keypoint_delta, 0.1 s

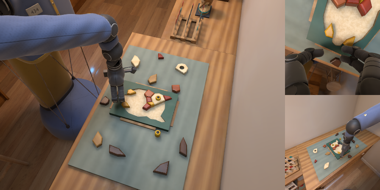R -107 832 579, 0 100 0, 8 0 -100, 47, tips 0 -35 159, 15 34 160, -15 34 160. Base. Camera 893, 0 83 56, 100 0 0

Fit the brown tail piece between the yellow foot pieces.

R458504487512500496486500506t500500500i500501500m500500500 B500500500
